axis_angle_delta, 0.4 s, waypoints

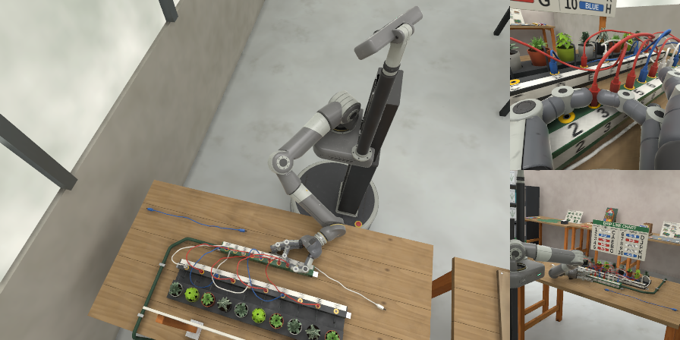R 154 689 57, 61 79 -6, 79 -61 0, 5, tips 0 -16 158, 30 95 176, 0 13 160, -30 96 176. Base. Camera 54 1044 1547, 22 -46 -86, -95 -29 -9

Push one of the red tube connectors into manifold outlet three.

position: 0.1 0.0 0.0; rotation: -0.93 0.27 -0.25 0.3; gripper: 1.7; thumb: 0.0 -0.7 0.0; index: 0.0 0.4 -0.2; middle: 0.0 0.7 0.0; ring: 0.0 0.4 -0.2
base: 0.0 0.0 0.0
